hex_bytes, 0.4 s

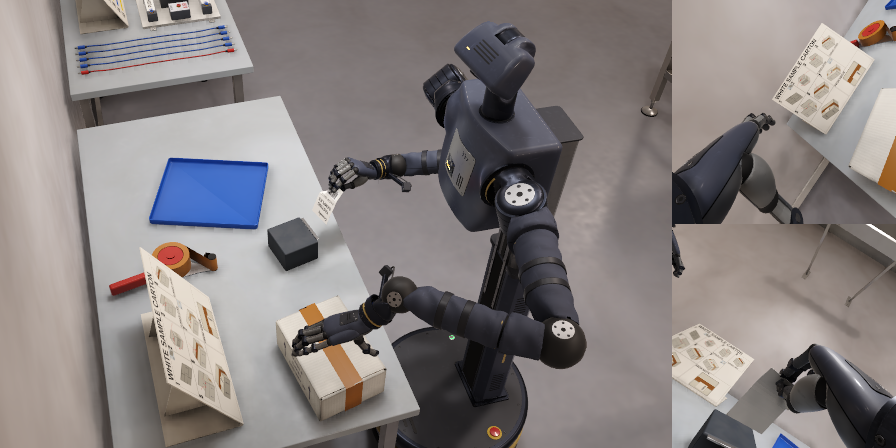R 29 1446 1563, -78 42 -46, -37 -91 -21, 0, tips 16 49 121, 21 56 126, 6 57 125, -12 48 119, -28 52 109. L 24 1308 902, -11 98 -17, 99 10 -4, 96, tips 15 36 106, 21 -130 107, 4 -130 108, -12 -131 104, -30 -124 85. Base. Camera 1648, 1 71 70, 100 -2 0

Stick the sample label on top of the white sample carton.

9F4A7A9B37FEB0B693FFE8008008008008008008008008008008008008008008009878EE8E97A28A8822000800800800800800800800800800800800800800800800800800800
